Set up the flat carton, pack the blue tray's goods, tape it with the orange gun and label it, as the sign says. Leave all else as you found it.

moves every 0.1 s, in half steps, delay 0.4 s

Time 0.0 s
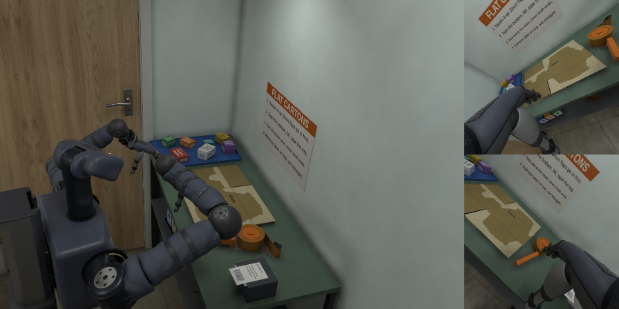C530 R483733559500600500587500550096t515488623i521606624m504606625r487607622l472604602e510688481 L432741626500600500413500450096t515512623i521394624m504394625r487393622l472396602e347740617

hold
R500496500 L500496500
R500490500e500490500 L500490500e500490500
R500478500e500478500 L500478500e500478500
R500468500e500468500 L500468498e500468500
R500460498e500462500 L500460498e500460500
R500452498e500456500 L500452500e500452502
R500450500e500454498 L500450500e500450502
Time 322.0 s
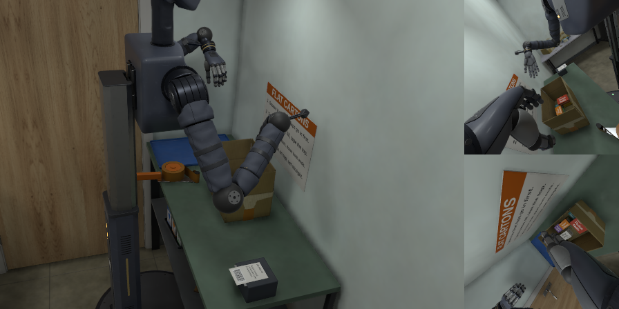C530 R545670626466486593522595523030t556604574i527643597m504654602r482645598l460625583e512693517 L490673707510598482453521586068t515495624i521413625m504412625r488412621l473411609e415670723

R503500495500502500500 L504500497 B500500521
B498500509
L504500499 B490500502
L502498498 B476500503
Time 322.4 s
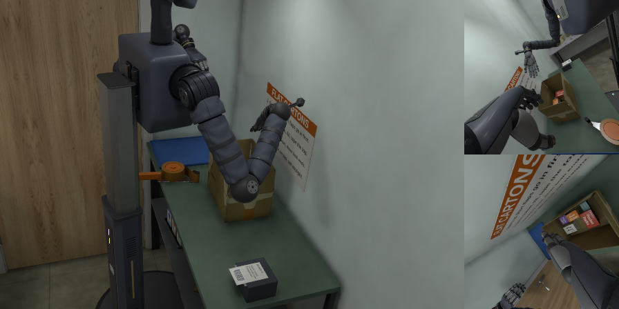C530 R538670643452486586518595526030t556604574i527643597m504654602r482645598l460625583e525693531 L471673714513598484440521577068t515495624i521413625m504412625r488412621l473411609e393670717

B461500507
B450500511
B445499512
B446499512
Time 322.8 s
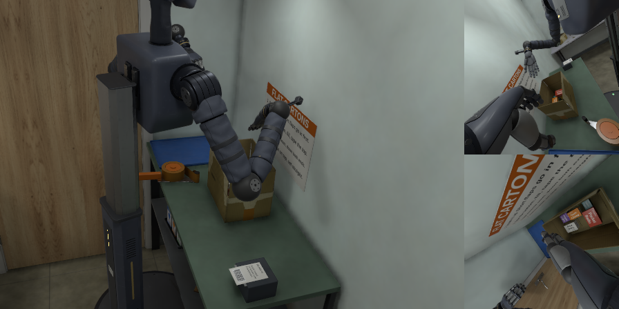C530 R536670644450486585517595526030t556604574i527643597m504654602r482645598l460625583e526693533 L467674714513598484438521575068t515495624i521413625m504412625r488412621l473411609e387670714

B453500508
B466500505
B483500504
B495500498
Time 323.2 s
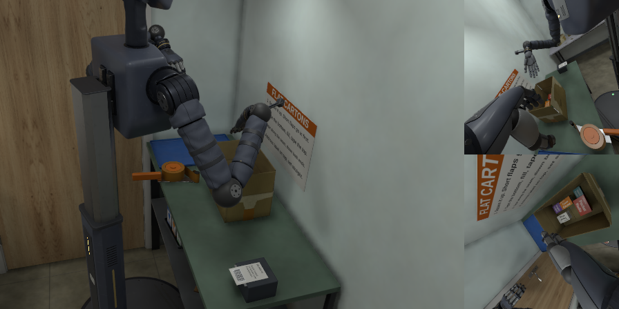C530 R515669634447486584517595527030t556604574i527643597m504654602r482645598l460625583e512693524 L444673701514598485435521573068t515495624i521413625m504412625r488412621l473411609e368670701

B500500483
B499500466
R501500496 L502500498 B498500451
B496500440
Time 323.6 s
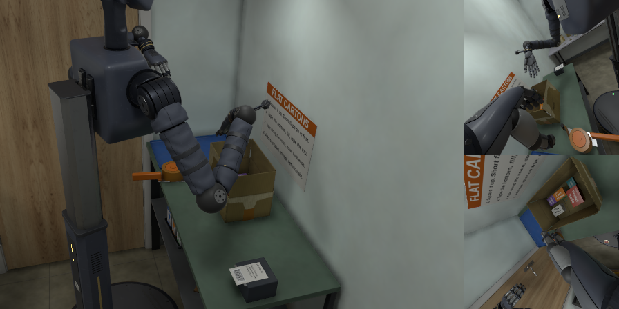C530 R505669627446486583517595527030t556604574i527643597m504654602r482645598l460625583e501693517 L433673693514598485434521572068t515495624i521413625m504412625r488412621l473411609e353670691

R498498490 L500496492 B496500433
B496500430
B496500430
B496500435
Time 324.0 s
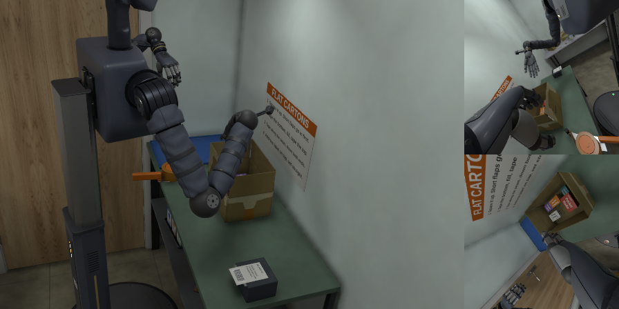C530 R510670618455486588519595525030t556604574i527643597m504654602r482645598l460625583e495693509 L446674691512598483442521579068t515495624i521413625m504412625r488412621l473411609e363670695

B497500444
B498500457
B499500472
L498500502 B499500488
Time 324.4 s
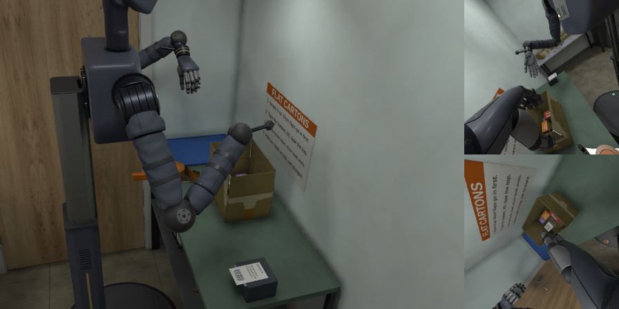C530 R515670594475486596524595520030t556604574i527643597m504654602r482645598l460625583e478693492 L468674680508598481460521589068t515495624i521413625m504412625r488412621l473411609e387670702

R501500506 L497502507
R499500506
hold
L500498498
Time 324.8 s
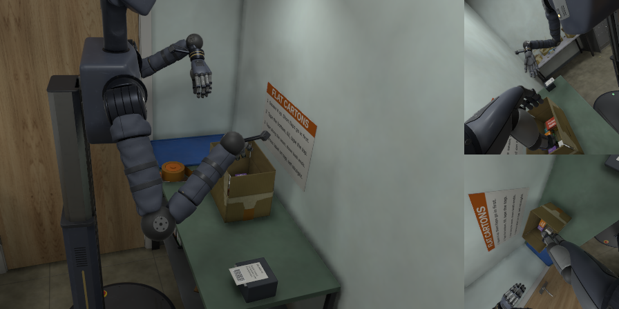C530 R516670581486486598526595518030t556604574i527643597m504654602r482645598l460625583e465693483 L479673671506598480471520593068t515495624i521413625m504412625r488412621l473411609e404670703

hold
hold
hold
hold
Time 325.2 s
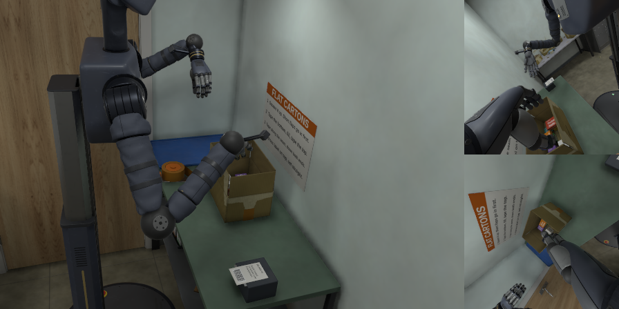C530 R516670582486486598526595517030t556604574i527643597m504654602r482645598l460625583e465693483 L478674672506598480471521593068t515495624i521413625m504412625r488412621l473411609e404670703

R500502500 L500502500
R500510500e500510500 L500510500e500510500
R500522498e500524500 L500522498e500524500
R500536500e500536500 L500536500e500536500
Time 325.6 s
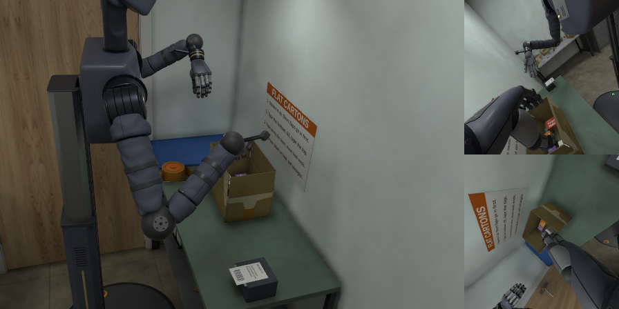C530 R516670582486486598526595518030t556604574i527643597m504654602r482645598l460625583e465693483 L478673672506598480471521593068t515495624i521413625m504412625r488412621l473411609e404670703

R500546500e498542500 L500546500e498542498
R500552500e494544499 L500552500e497546496
R500546500e498542500 L500546500e500544498
R500542500e500542500 L500544500e500542500
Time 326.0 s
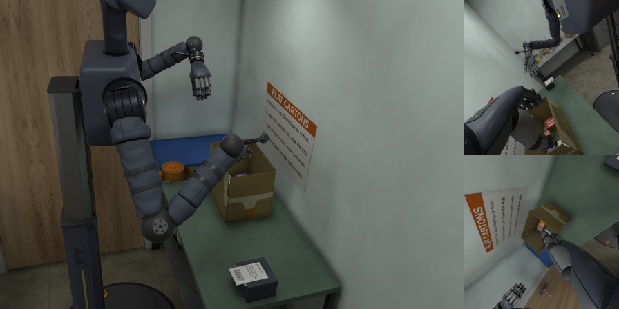C530 R516673582486486598526595518030t556604574i527643597m504654602r482645598l460625583e464695483 L478677672506598480471521593068t515495624i521413625m504412625r488412621l473411609e404673703

R500542500e500542500 L500542500e500542500
R500540500e502542500 L500538500e500540500
R500542500e500542500 L500540500e500542500
R500542500e500542500 L500542500e500542500
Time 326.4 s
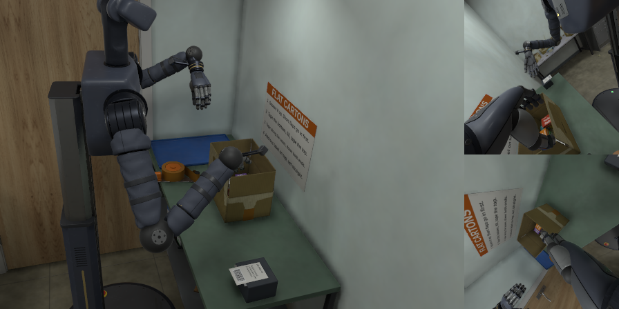C530 R516684582486486598526595518030t556604574i527643597m504654602r482645598l460625583e464705483 L478688672506598480471521593068t515495624i521413625m504412625r488412621l473411609e403682702

R500540500e500542500 L500542500e500542500
R500538500e502540500 L500540500e500540500
R500540500e500540500 L500540500e500540500
R500540500e500540500 L500538500e500540500
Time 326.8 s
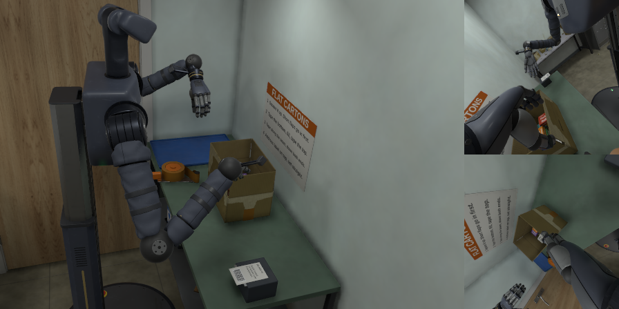C530 R516693582486486598526595518030t556604574i527643597m504654602r482645598l460625583e464714483 L478697672506598480471521593068t515495624i521413625m504412625r488412621l473411609e403691702

R500538500e500540500 L498538500e500540500
R500536500e502540500 L498536500e500540500
R500530498e506538501 L500532498e503536504
R500520498e508530500 L502520498e503526506
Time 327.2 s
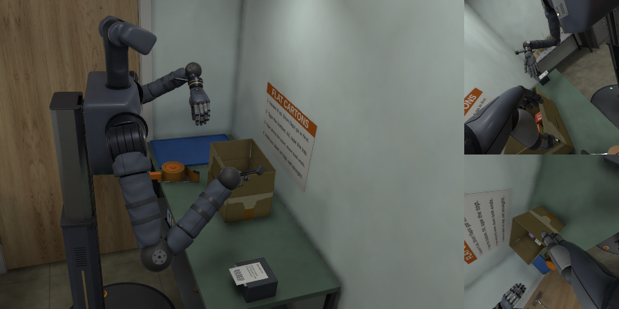C530 R516702582486486598526595518030t556604574i527643597m504654602r482645598l460625583e464723483 L478706672506598480471521593068t515495624i521413625m504412625r488412621l473411609e403700702

R500508500 L500508500e503512504
hold
hold
hold
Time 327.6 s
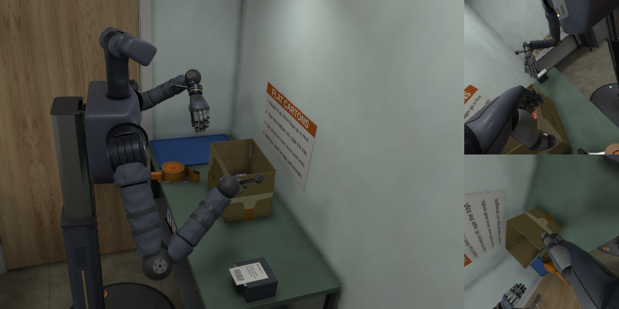C530 R516709582486486598526595518030t556604574i527643597m504654602r482645598l460625583e464731483 L478713672506598480471521593068t515495624i521413625m504412625r488412621l473411609e403709703

hold
R518508519 L538508499
R536514536 L577514499
R547516544 L596516502
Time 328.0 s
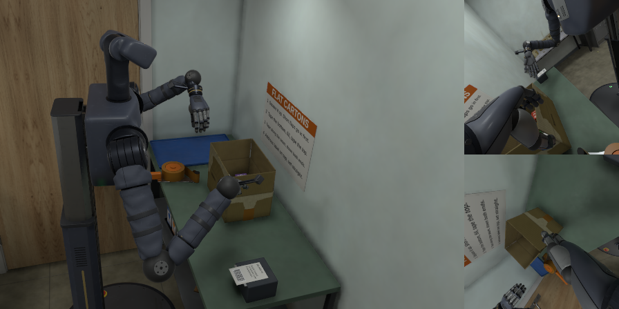C530 R516709582486486598526595518030t556604574i527643597m504654602r482645598l460625583e465733483 L478713672506598480471521593068t515495624i521413625m504412625r488412621l473411609e404710703

R547516544 L596512502
R543514543 L593508498
R541514541 L591504498
R541514541 L591506498
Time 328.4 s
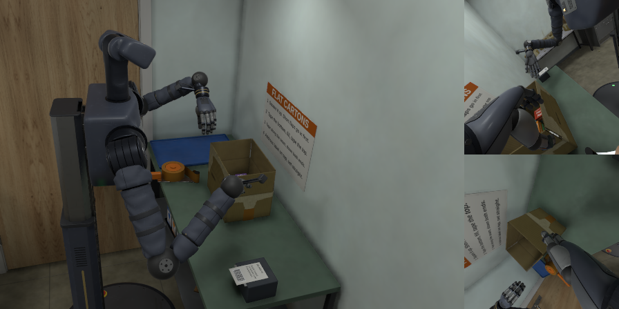C530 R520711587486486598526595518030t556604574i527643597m504654602r482645598l460625583e468734487 L488715672506598480471521593068t515495624i521413625m504412625r488412621l473411609e410709704

R543514543 L592512500
R543516545 L592522502
R539514541 L584524502
R523508524 L549516501
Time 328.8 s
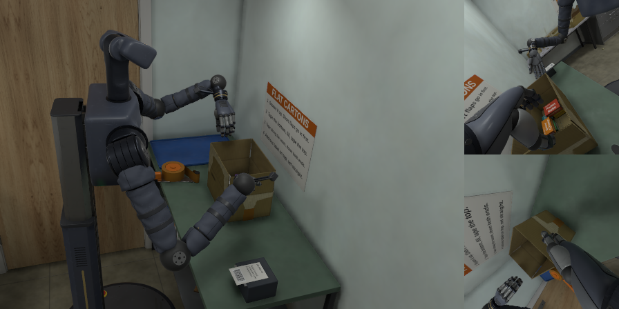C530 R530714596485486598526595518030t556604574i527643597m504654602r482645598l460625583e476734496 L508717672506598480471521593068t515495624i521413625m504412625r488412621l473411609e430709702

L516506499
hold
hold
hold
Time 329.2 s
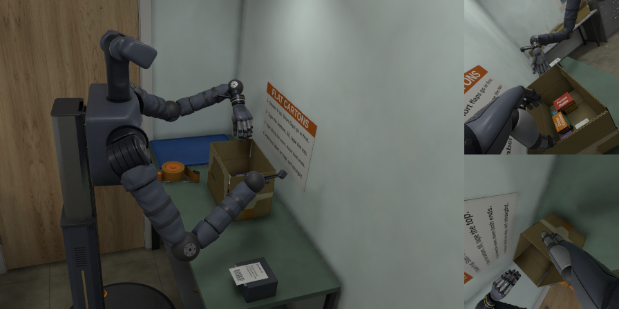C530 R539717605486486598526595518030t556604574i527643597m504654602r482645598l460625583e482734505 L526721673505598480471521593068t515495624i521413625m504412625r488412621l473411609e447708696

hold
R502502500 L502500502
L500500502
L500500500
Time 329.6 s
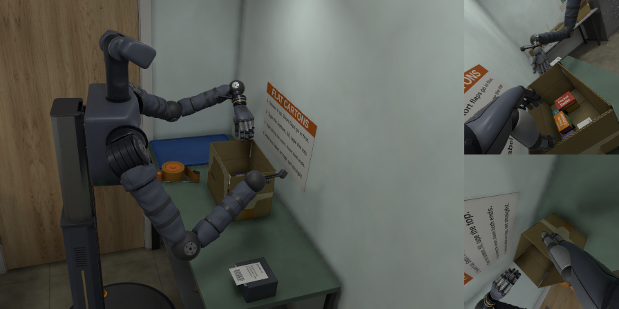C530 R538717605486486598526595518030t556604574i527643597m504654602r482645598l460625583e483733506 L527721673506598480471521593068t515495624i521413625m504412625r488412621l473411609e449707695

hold
R502500500
hold
Lt500501500i500497500
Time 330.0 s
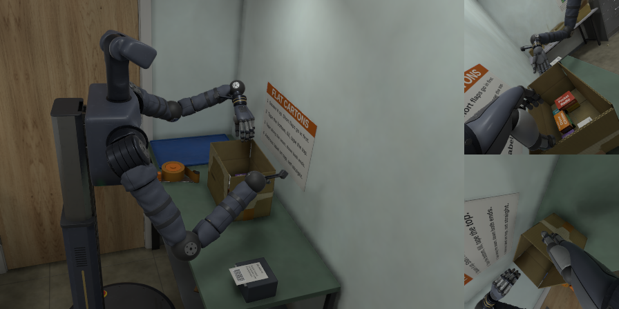C530 R539718605486486598526595518030t556604574i527643597m504654602r482645598l460625583e483733506 L527721673506598480471521593068t515495624i521413625m504412625r488412621l473411609e449707695

Lt500511500i500486497m500493499r500497500l499497499
Lt500525495i500472491m500482496r500486498l499494498
Lt501535486i500465484m500471490r500472492l497478489
Lt500529485m500465484r500469488l497471481
Lt500518486i500484489m500475487r500472486l498473479
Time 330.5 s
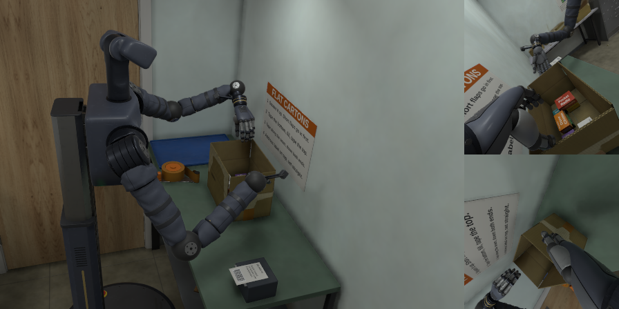C530 R539718605486486598526595518030t556604574i527643597m504654602r482645598l460625583e483733506 L527721673506598480471521593068t515495624i521412625m504412625r488412621l473411609e449707695

Li500493495m500487492
Lt500503496m500496497r500491494
hold
R498500500 L500514500504500501500t500493506i500508507m500509507r500509508l501506505
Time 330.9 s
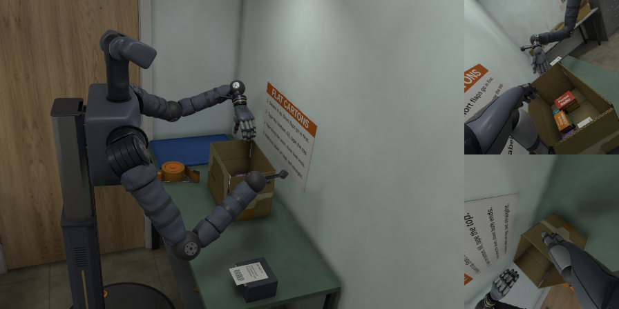C530 R539718605486486598526595518030t556604574i527643597m504654602r482645598l460625583e483733506 L527721673506598480471521593096t515529614i521377612m504383616r488386615l471393601e449707695

R498500502 L500540500513500504500t500488510i500512510m500512510r500512510l501510509
R499500504 L500558500518500507500i500512509m500512509r500513510l501505505
R499498504 L500564500520500506500t500491506i500512508m500511508r500507504l500503503
R497498507 L480556494515500503500t500494503i500505503m500505503r500506504
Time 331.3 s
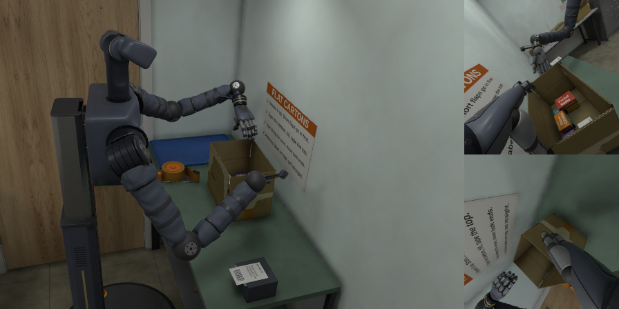C530 R539718605486486598526595518030t556604574i527643597m504654602r482645598l460625583e483733506 L527721673506598480471521593096t515536606i521370607m504370608r487370605l471380589e449707695

R496498509 L446538482t500496502i500504503m500504503r500504503
R494498509 L420518477502500500500t500496502
L411504474t500501500
L411500473t500500499i500505502m500503501r500501500
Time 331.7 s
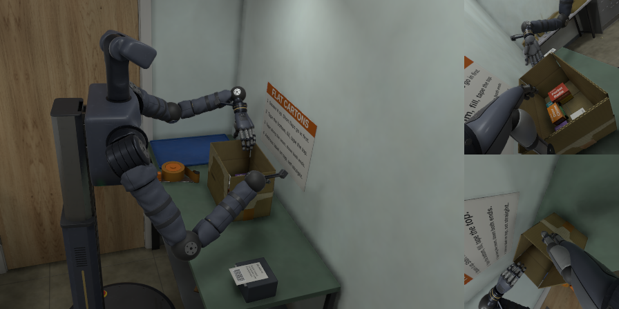C530 R539718606486486598526595518030t556604574i527643597m504654602r482645598l460625583e483733507 L527732673502600492470509595096t515524616i521384617m504383619r488383616l472388597e448709694

L413500472t500501499i500501500m500501500
L458502486t500498500i500502500m500501500
L537504511t500494502i500503501m500502500
L596506530t500500501i500498499m500499500
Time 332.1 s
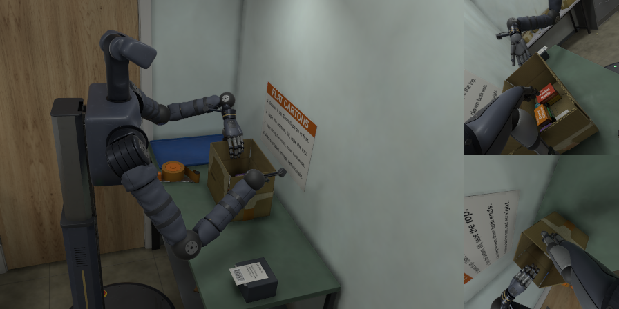C530 R538717608486486598526595518030t556604574i527643597m504654602r482645598l460625583e483734508 L513738669502600495470505595096t515519619i521387620m504387622r488387618l472390598e433714698

L617506534t500496501i500500501m500501500
L614506533t500492503i500502501m500502501
L608504534t500501500i500499500m500499500
R496498501 L576494524498500498500t500500501i500499499m500499500
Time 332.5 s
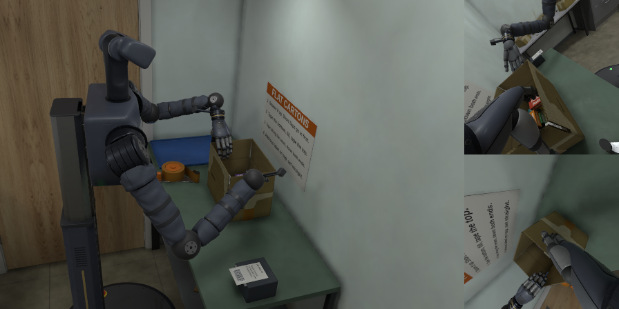C530 R537717608486486598526595518030t556604574i527643597m504654602r482645598l460625583e483734508 L505738667502600495470506595096t515518619i521390621m504389622r488387618l472390598e426714700

R499500504 L519482502489500496500t500506499i500497499m500498500
R497500507 L480476490482498493500t500503499m500499500
R495498507 L465472486480498492500
R494498511 L473480485485500495500
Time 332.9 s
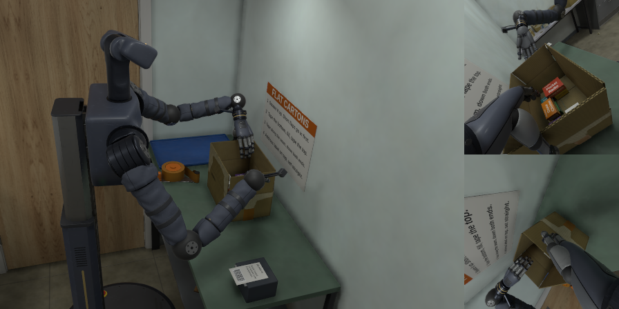C530 R538717608486486598526595517030t556604574i527643597m504654602r482645598l460625583e483734508 L530739674501600494470506595096t515512621i521391622m504390623r488387618l472390598e450710693

R495500515 L490496482493500497500
R496500519 L506504478
R494500522 L509504474498500500500
R491500526r500500499 L509500472496500499500
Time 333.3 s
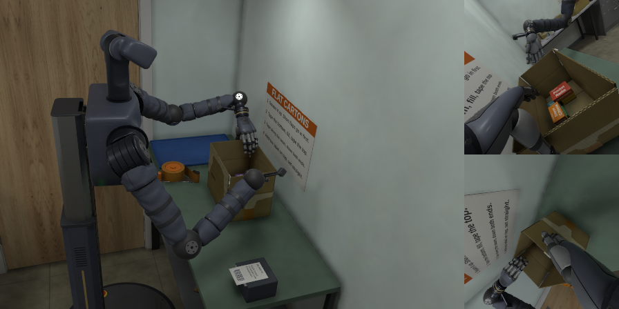C530 R538717609486486598526595518030t556604574i527643597m504654602r482645598l460625583e483734508 L529735673505598483470518594096t515518620i521388621m504388622r488387618l472390598e449711693

R489502529r500500499 L508502470
R491506528r500499501 L509506472496500499500
R491510528 L509508472t501498501
R492514530m500498502r500499502 L510512469t501497501
